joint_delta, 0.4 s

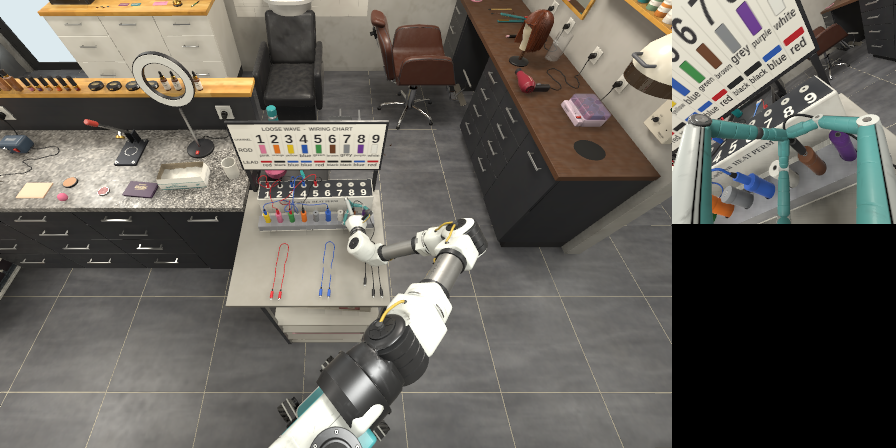R joints 40 80 -92 103 -27 -66 -71, 549 -610 1029, 76 -58 -31, -47 -16 -86, 0, tips 0 0 166, 8 5 166, -6 3 166. Torso joints 533. Base. Head -42 57. Camera 24 -58 2044, 40 -35 -85, -66 -75 0

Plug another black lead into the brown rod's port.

R487482495471488503522508t500513491i485490491m515492490 B500500500 E500500
